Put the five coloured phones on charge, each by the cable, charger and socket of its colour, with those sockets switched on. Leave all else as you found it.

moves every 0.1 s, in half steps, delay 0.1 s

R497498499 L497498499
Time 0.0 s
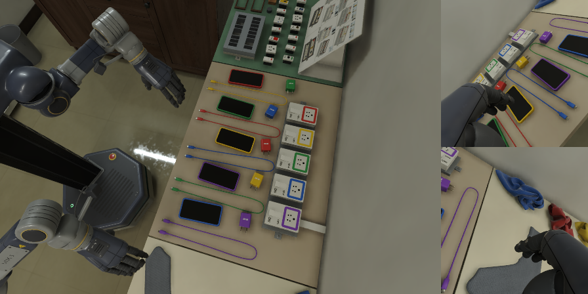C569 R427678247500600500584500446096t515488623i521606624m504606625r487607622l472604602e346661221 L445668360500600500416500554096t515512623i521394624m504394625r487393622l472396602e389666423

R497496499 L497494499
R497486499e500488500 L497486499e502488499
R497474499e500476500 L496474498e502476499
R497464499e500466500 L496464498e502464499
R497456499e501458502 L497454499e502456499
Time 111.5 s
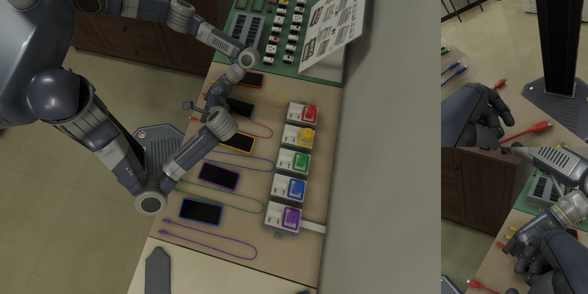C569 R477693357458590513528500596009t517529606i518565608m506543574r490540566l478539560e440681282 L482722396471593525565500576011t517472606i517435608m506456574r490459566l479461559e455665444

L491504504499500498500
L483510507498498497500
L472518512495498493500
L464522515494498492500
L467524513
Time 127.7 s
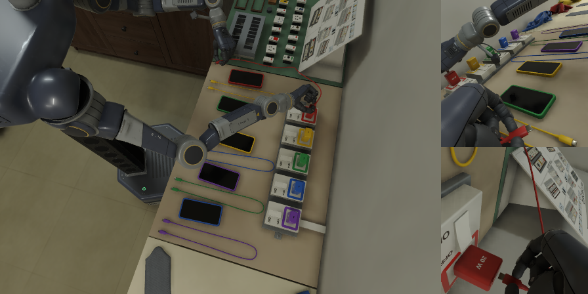C569 R582704369589537474527504596002t519534606i519557608m506545562r490543556l478542551e467672312 L490708423485591461446526580001t519466606i519445608m507455562r490457555l478458551e411678477

R496502498
R498502497
R498504497
R498506497503500501500
R498508497506500498500
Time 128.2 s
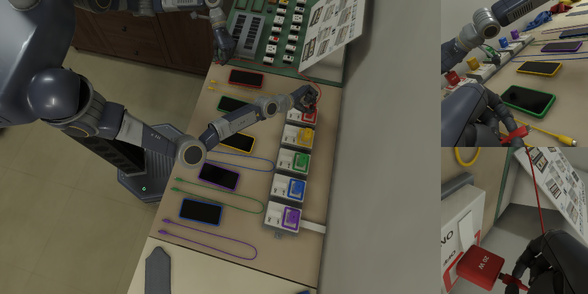C569 R582705369589537474527504596002t519534606i519557608m506545562r490543556l478542551e467672313 L490708423485591461446526580001t519466606i519445608m507455562r490457555l478458551e411678477

R497508495506502498500t500512494i503488492
R497508495504502499500t500514492i503486490
R499508496t502517491i504484489
Rt502519489i504482487
R499504496500500500500t503521487i505480485
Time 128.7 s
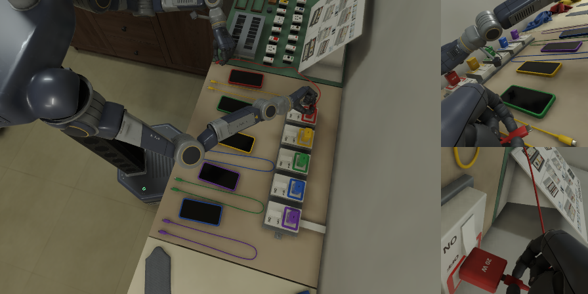C569 R582706369590537475527500596001t517535606i518557608m506545562r490543556l478542551e465674314 L490708423485591461446526580001t519466606i519445608m507455562r490457555l478458551e411678477

Rt504523485i505478483
R498504494
hold
R498504494501500502500
R499504496504500509500
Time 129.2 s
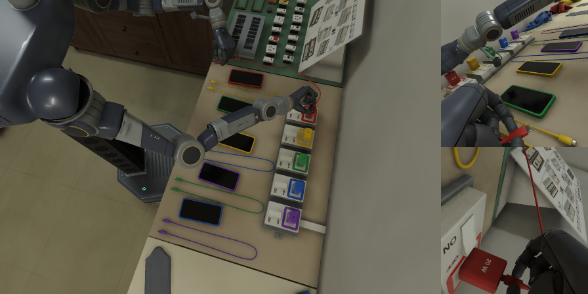C569 R582706369590537475527500596001t517535606i519557608m506545562r490543556l478542551e465674314 L490708423485591461446526580001t519466606i519445608m507455562r490457555l478458551e411678477

R498504497507502517500
R498504497512502524500
R498504497514500527500e549408476
R497506495510498522500
R495508493506498513500
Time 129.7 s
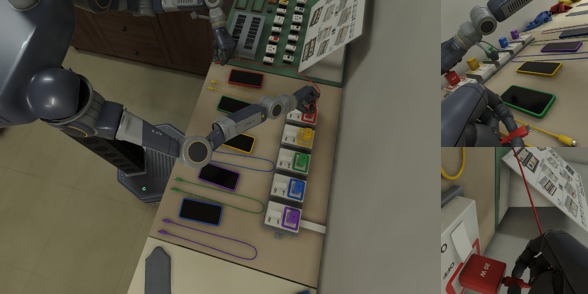C569 R582706369581554479527496596001t516535606i519557608m506545562r490543556l478542551e476656308 L490708423485591461447526580001t519466606i519445608m507455562r490457555l478458551e411678477

R495512496506498508500
R491518504507494507500e527432518
R493516500507496507500e529414531
R498508494507500503500t506525484i505477483e515454521
R496506498504502499500e490528490
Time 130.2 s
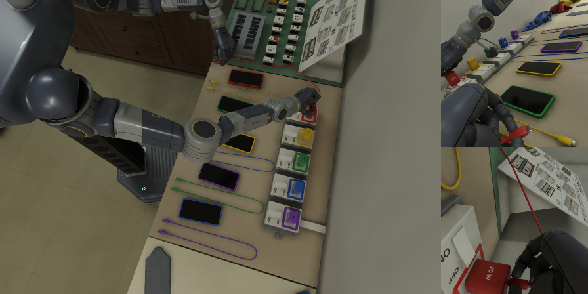C569 R581708369578561485525492597001t515535606i519557608m506545562r490543556l478542551e481642310 L490708423485591461447526580001t519466606i519445608m507455562r490457555l478458551e411678477

R494504495505504497500e476574473
R495506493507504495500e471580483
R497506492505504494500e472572495
R495506496503506493500e469572504 L499500498
R497506495503508493500
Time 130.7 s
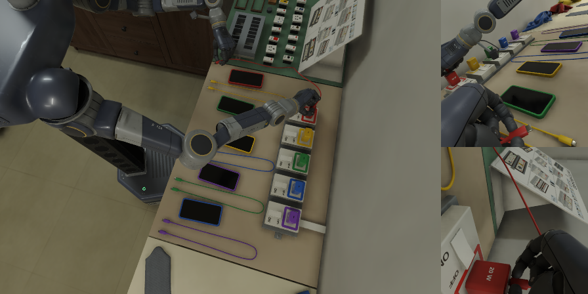C569 R581708369580558486527485595001t515536606i519558609m506545562r490543556l478542551e474660307 L490708423485591461446526580001t519466606i519445608m507455562r490457555l478458551e411678477

R496506498502502499500
R498506494498496504500
R500506490
R500506490497500502500t506524483i505476481
hold
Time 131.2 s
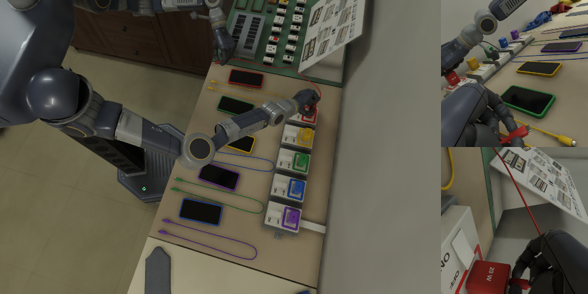C569 R581709368580558486527485595001t515536606i518558609m506545562r490543556l478542551e475657306 L490708423485591461447526580001t519466606i519445608m507455562r490457555l478458551e411678477

hold
R498504494i505476482
R498502497t505519488i504481487m500499503r500499502l501499502
R499500498t503507496i501493495m500498507r500497503l501499503 Lt500490495
R497498499t502497500i499503499m500499507r500498508l501497507
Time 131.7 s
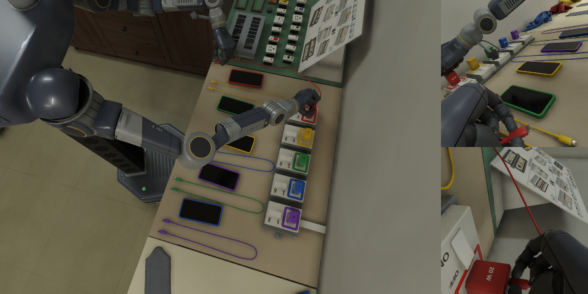C569 R581708369580559486528486595001t515536606i519558609m506545563r490543556l478542551e475657306 L490708423485591461446526580001t519466606i519445608m507455562r490457555l478458551e411678477

Rt502496500i499505499m500500505r500499505l500498504
R497496499499500498500t502495501i499506500m500500503r500500504l500499502e493514505
R497490502494500495500m500500502r500500502l500500502e485532510
R497484502488500489500i500501500m500500502r500500503e481542515
R498476501481502484500t501500500m500500502e479542522
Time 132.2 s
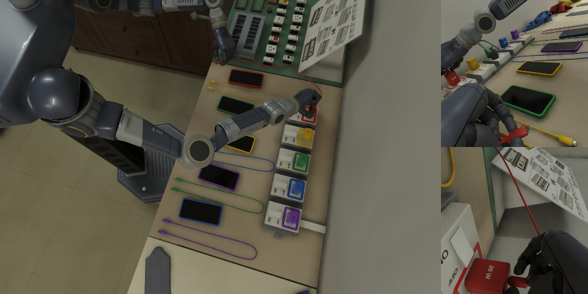C569 R582708368580557484528488595007t518531606i518563608m506544571r490540563l478540557e473661307 L490708423485591461447526580001t519466606i519445608m507455562r490457555l478458551e411678477

R502474499479502483500t500504500i501496500m500500503r500500502l501500502e481538525
R502478499483502485500t500505500i501495500e487526524
R502484499488502489500i500495500
R500490500493502493500i500495500
Ri500495500
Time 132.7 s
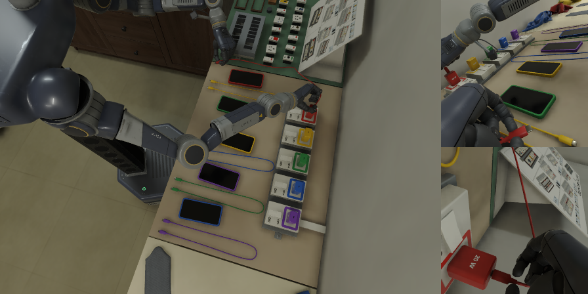C569 R583702368586543475528500596002t518535607i519559608m506544574r490540566l479539560e469670312 L490708423485591461446526580001t519466606i519445608m507455562r490457555l478458551e411678477

Rt500501500i501495500
Rt500502500i501495500
Rt500503500i501495500
Rt500504500i500500499
Rt501509495i502491494m500500499r500500499l500500499
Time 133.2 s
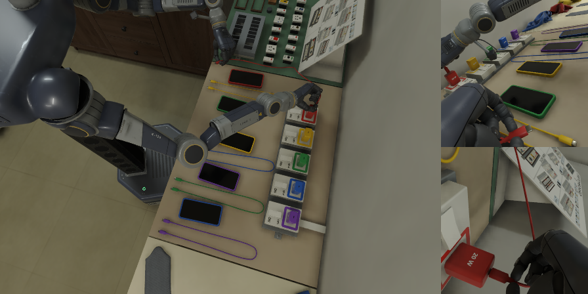C569 R583701368587542474529500596000t518536607i519553609m506544574r490540566l479539560e468671313 L490708423485591461446526580001t519466606i519445608m507455562r490457555l478458551e411678477

Rt502518488i503483487m500500497r500500497l500500497
Rt504523482i506476481
Ri505478483m500500497r500500497
Rt503521485m500500497r500500497l501501498
Rm500500497r500500497l501501498
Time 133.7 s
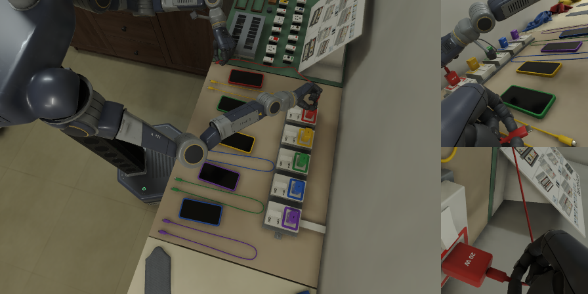C569 R583701369587542474529500596000t518541605i520549606m507544571r490540563l479540557e468670313 L490708423485591461446526580001t519466606i519445608m507455562r490457555l478458551e411678477

Rt503522484i505480484m500500497r500500497l501501498
Rt503520486i504481486m500500497r500500497l500500498
Rt503517488i504484488m500500497l500500498
R499508496t503518488i504483487m500500497r500501498l500500498
R498510494501498502500t503519487i504482487m500501498l500501498
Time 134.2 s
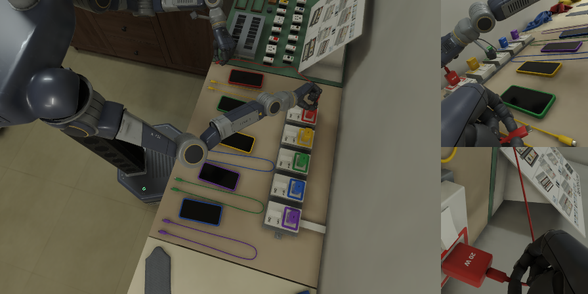C569 R583701369587542474529500596000t518541605i520549606m507544566r491540559l479540553e468670313 L490708423485591461446526580001t519466606i519445608m507455562r490457555l478458551e411678477

R498514494i504482486
R500518493499500503500t503520486r499501499
R500524493501500504500t504520486i505481485r499501499
R500524493t505520486
R500526490499500503500t505521486i505480484m500500499r500501499
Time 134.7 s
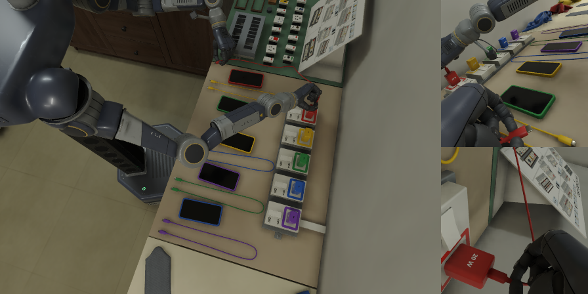C569 R583702369587543476527499596000t516541605i520549607m507545564r490542557l479541552e469669312 L490708423485591461446526580001t519466606i519445608m507455562r490457555l478458551e411678477

R499528488
Rt506521485i505480483
Rt506521485i505479483r500501499l500500499
hold
hold
R500522490t506518487i504482485l500500501 L501502497501492502500
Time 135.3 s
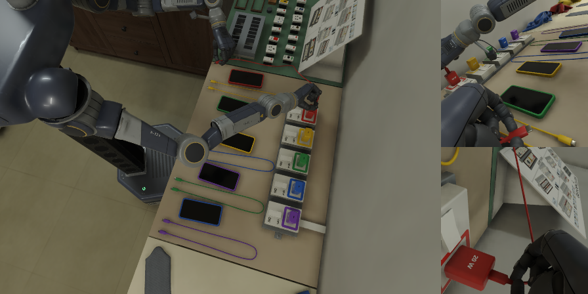C569 R583702369587543477526499596000t515543605i520549607m507545563r490543556l478542551e470668312 L490708423485591461447526580001t519466606i519445608m507455562r490457555l478458551e412678477

R500518490t505506496i502495494m500501503r500498504l501499503 L501504497502484503500
R497512492t504493502i499510500m500499505r500497508l501498507 L500508500504472502500
R497506495t503486502i498516501m499499509r500498506l500499505 L498512501506458501500
R496500498t504484503i498517501m499499508l500499503 L497512499507448503500
R496498498t505486503i499510501r500500502l500500502 L497512499508444504500
